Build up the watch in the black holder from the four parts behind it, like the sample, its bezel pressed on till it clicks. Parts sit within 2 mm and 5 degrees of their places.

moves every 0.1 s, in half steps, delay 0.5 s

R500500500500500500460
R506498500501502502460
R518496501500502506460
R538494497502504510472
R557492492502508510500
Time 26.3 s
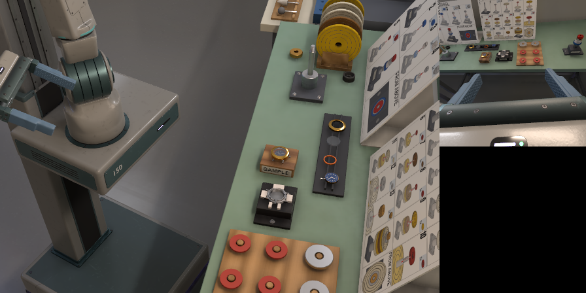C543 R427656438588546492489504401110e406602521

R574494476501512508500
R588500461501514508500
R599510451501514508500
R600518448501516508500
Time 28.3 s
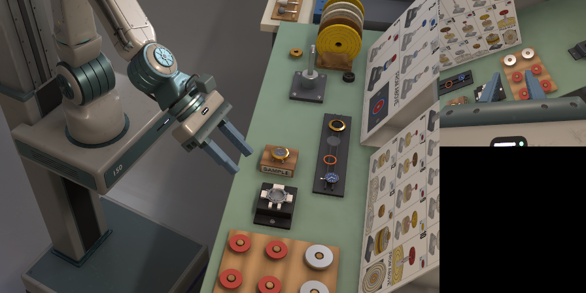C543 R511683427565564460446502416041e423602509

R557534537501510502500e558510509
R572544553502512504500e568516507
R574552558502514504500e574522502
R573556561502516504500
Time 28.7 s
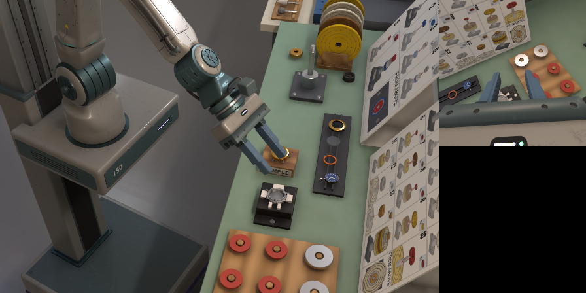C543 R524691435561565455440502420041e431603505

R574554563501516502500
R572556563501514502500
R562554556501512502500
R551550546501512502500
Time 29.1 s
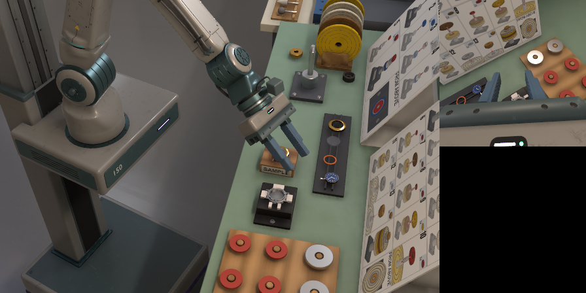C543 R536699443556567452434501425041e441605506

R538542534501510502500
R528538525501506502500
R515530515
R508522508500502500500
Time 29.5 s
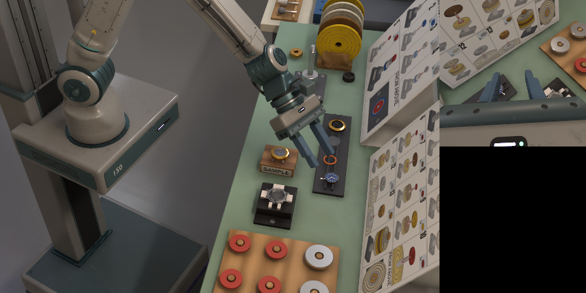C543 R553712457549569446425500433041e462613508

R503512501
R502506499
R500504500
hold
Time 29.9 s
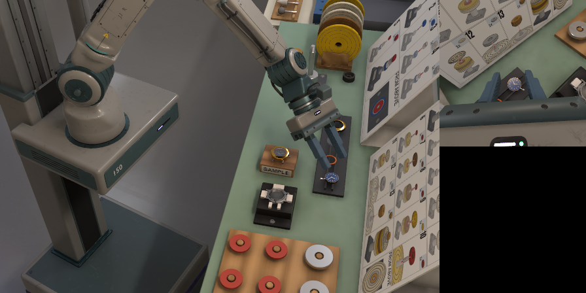C543 R559720463545569444422500437041e470618510

hold
hold
R498508494
R498518490
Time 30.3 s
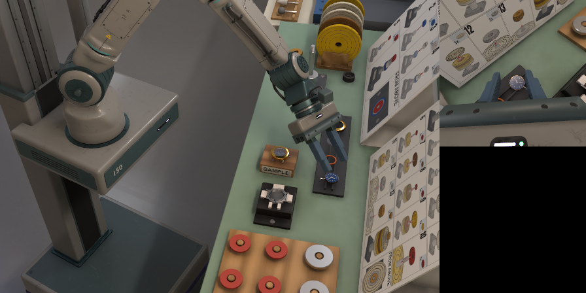C543 R560722463544569443421500438041e472620510

R498526490
R497526493
R498522496
R499518498
R500512500
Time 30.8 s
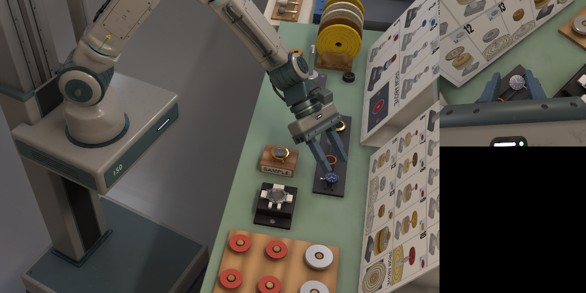C543 R560723463545569443422500438041e473621510

R500506500
hold
hold
hold
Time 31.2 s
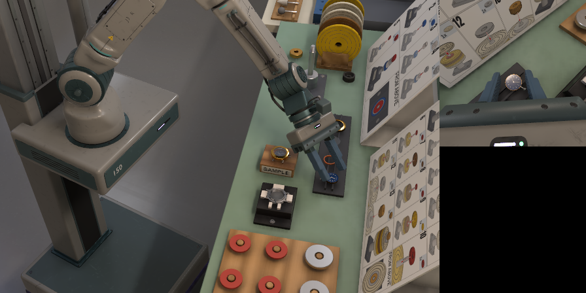C543 R559728461544569443422500438041e476623510

R500500500502500499497
hold
R500500500500500500497
hold
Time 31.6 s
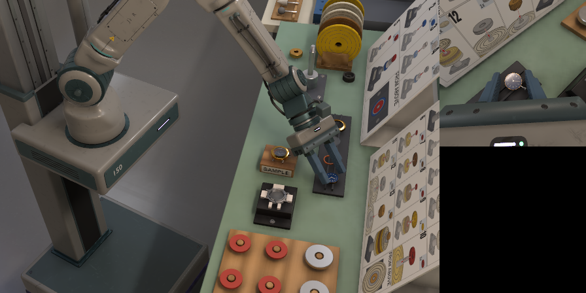C543 R559730461544569443422500438041e477624510

R500500500500500500497
hold
R497500499500500500497
hold
R500500500500500500497
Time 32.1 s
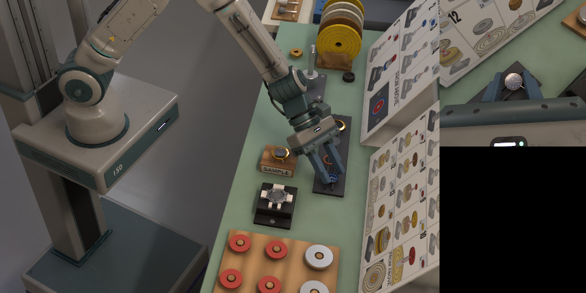C543 R559730461545570444422500438035e477624509

hold
hold
R500500500500500500496
R500500500500500500509
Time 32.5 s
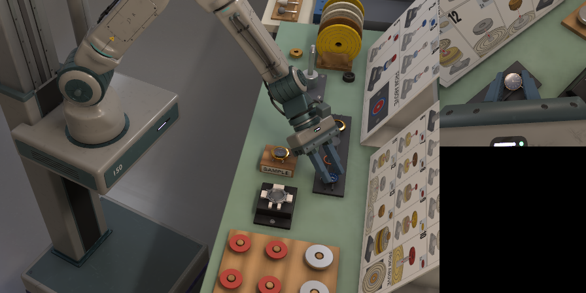C543 R559730461545570444422500438030e477623509

hold
hold
hold
hold
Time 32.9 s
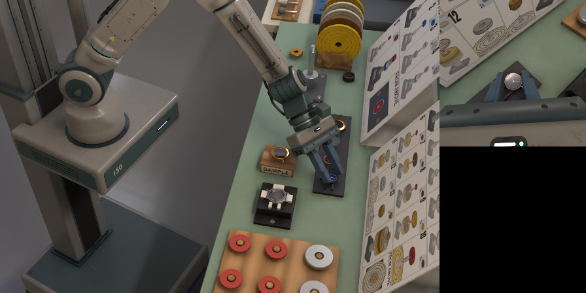C543 R559730461545570444422500438029e477624509

R500494500500498500500
R499486498500494500500
R497472497500482500500
R494464496500472500500
R487460495500466500500
R482462492500464500500
R478466488502464499500
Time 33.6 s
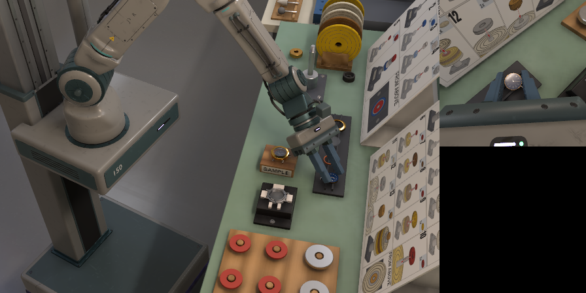C543 R559729461545570444422500437029e476623509

R474470485502464499500
R472474485500466500500
R471478488500468500500
R474482489502468499500
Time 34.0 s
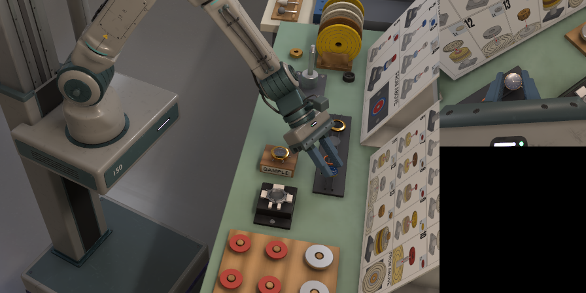C543 R558723460554569452434500425029e469618507

R472486485502470499500
R472486484499470498500
R470488484499468498500
R465490482502466499500
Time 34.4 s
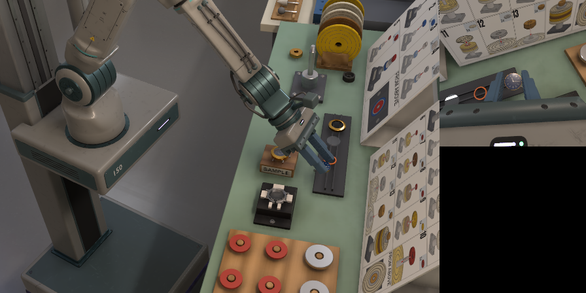C543 R552717458564570468455500410029e456613495

R464492480502464499500
R461494479499462498500
R461500479499462498500e422556411
R461504479502464499500e427564418
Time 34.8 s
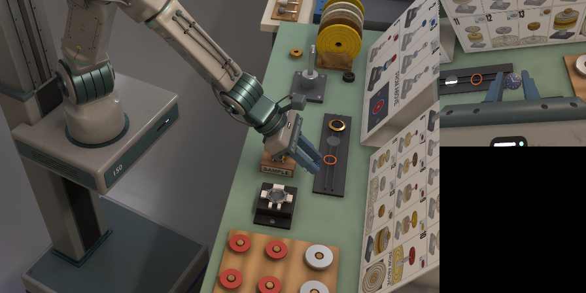C543 R545713455570570485479499402029e439614475

R464510480502464499500
R465514484500464500500
R473518487500470500500
R482518492500478500500
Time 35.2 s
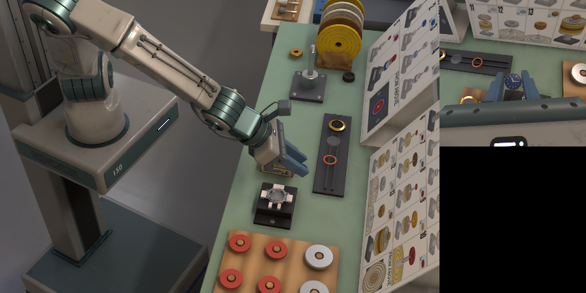C543 R537712451571570504506499400029e422622457

R491516495500488500500
R497512497
R498508501
hold
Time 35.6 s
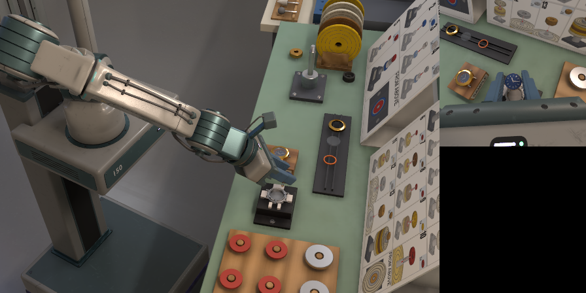C543 R530714448568570522531500405029e411635444

R500502500
hold
hold
hold
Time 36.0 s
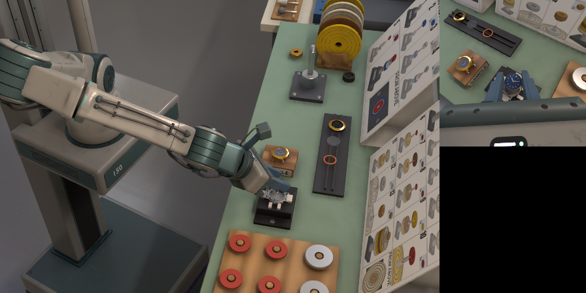C543 R528718447566570528539500408029e410639441

R499508503500498500500
R495516504
R495524504
R495524504
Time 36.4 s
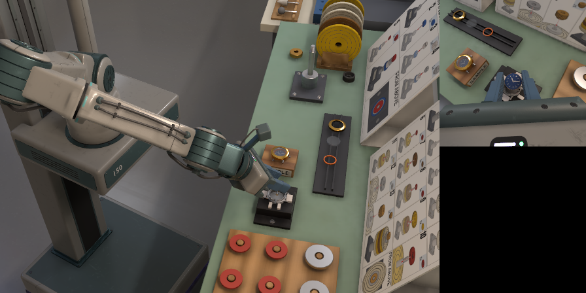C543 R528718447566570528539500408029e411639441

R497522503
R498518501
R500512500
hold
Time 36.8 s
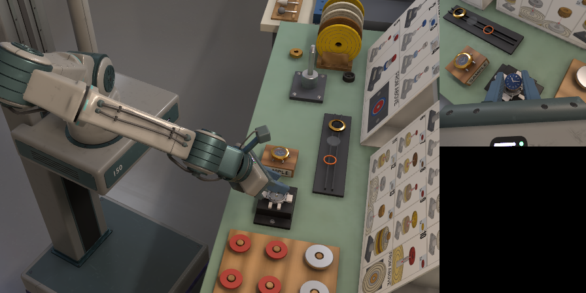C543 R527721447566570528539500408029e411640440

R501502502
hold
R500500500
hold
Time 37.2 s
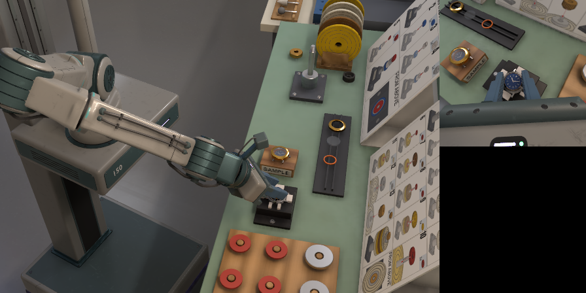C543 R527725448566570528539500408029e411642439

R500500500500500500512
hold
hold
hold
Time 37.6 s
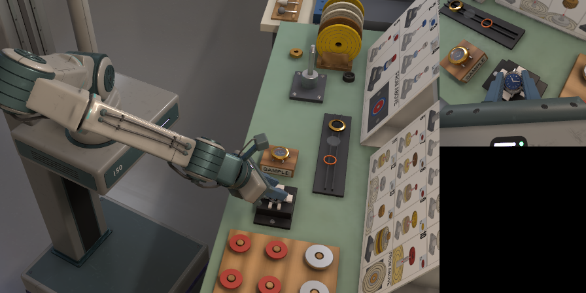C543 R527725448566570528539500408029e412642439

hold
hold
R504490500500502500500
R513480499500504500500
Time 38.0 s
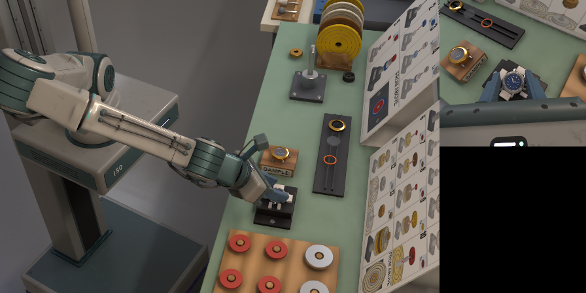C543 R527725448566570528539500408041e412642439

R532472498500512500500
R553468498500520500500
R577468507500528500500
R589472522500534500500
R588482546500536500500
R578490563500536500500
R560502572500534500500
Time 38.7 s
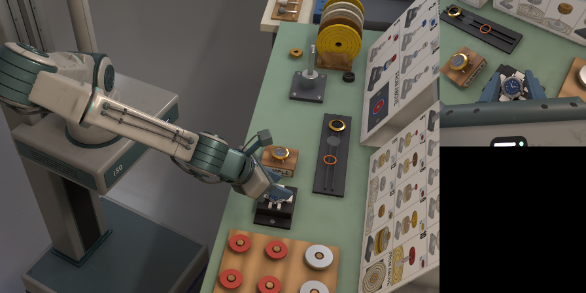C543 R531721447568570524534500406041e417637443

R542510576500532500500
R531518574500530500500
R524524568498528501500
R517528556498524501500
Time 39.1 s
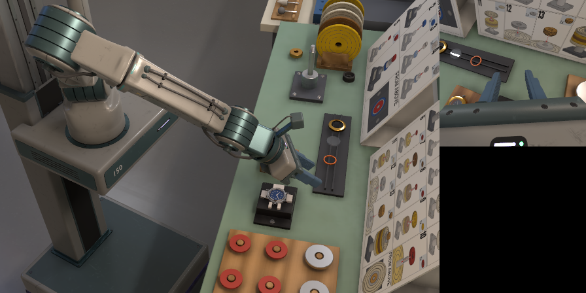C543 R549716454571570508510500401041e438624459

R511530541498520501500e546500559
R505528524500514500500e535506531
R505524511e523508514
R502516506500502500500e514508503
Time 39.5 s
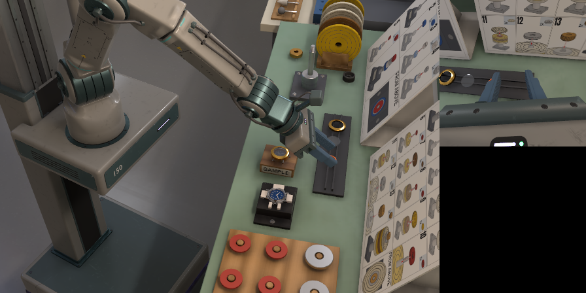C543 R559718469571569492488501401041e455617482

R501510502e506506500
R499506503e504502498
Re502500499
hold
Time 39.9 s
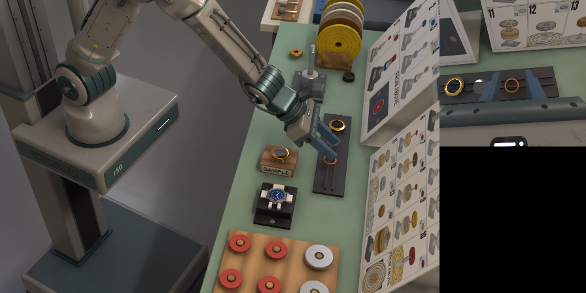C543 R561724477570569482475500403041e463618491

hold
hold
R500510500
R498518501
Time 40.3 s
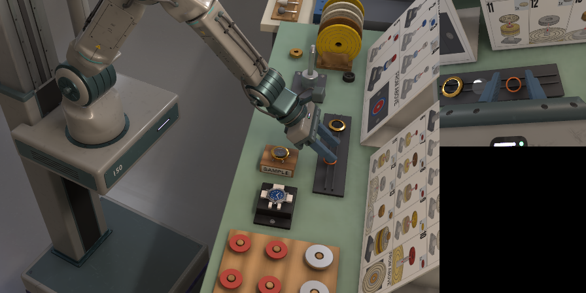C543 R561726477570569482475500403041e464618491

R498520501
R498516501
R500512500
R500508500
hold
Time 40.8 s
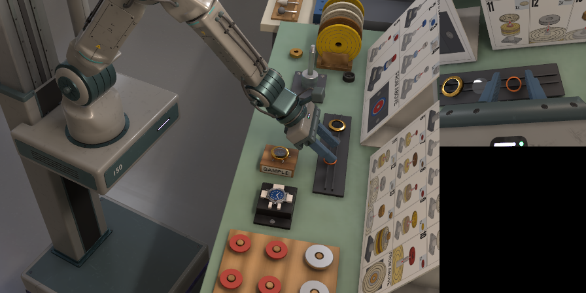C543 R561727477570569482475500403041e465619490

hold
hold
R500500500500500500497
hold
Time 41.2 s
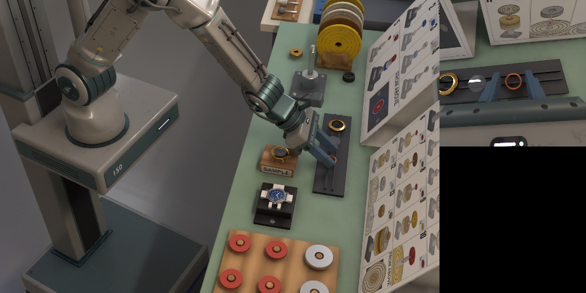C543 R561731477570569482475500403041e466621488

hold
R500500500500500500497
hold
R500500500500500500497
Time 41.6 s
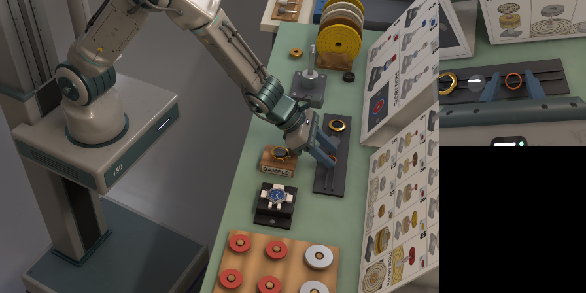C543 R561731477570569482475500403040e466621488

hold
R500500500500500500497
hold
R499500498500500500497
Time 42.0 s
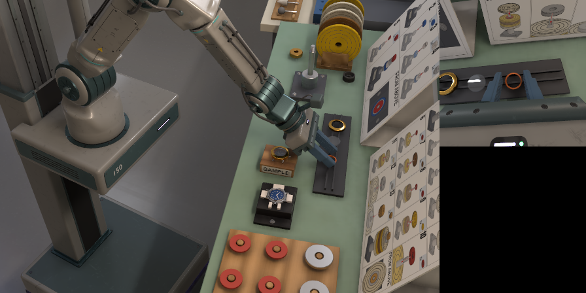C543 R561731477570569482475500403035e466621488

hold
R500500500
R500500500500500500496
R500500500500500500509
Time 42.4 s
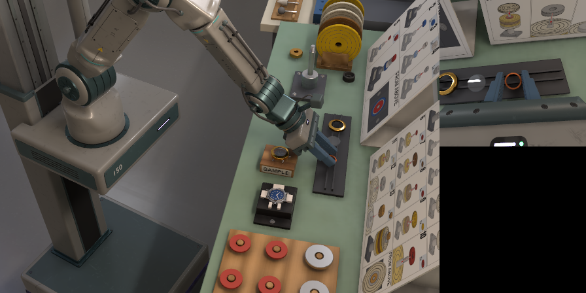C543 R561731477570569482475500403030e466621488

hold
hold
hold
hold
R499490498500502500500
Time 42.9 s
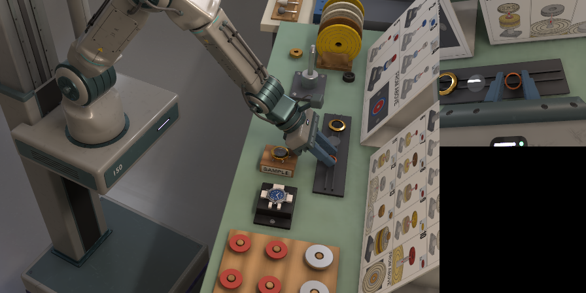C543 R561731477570569482475500403029e466621488

R496478495
R488462488500506500500
R478454472500510500500
R462450455500514500500
R449450439500518500500
R439458430501518502500
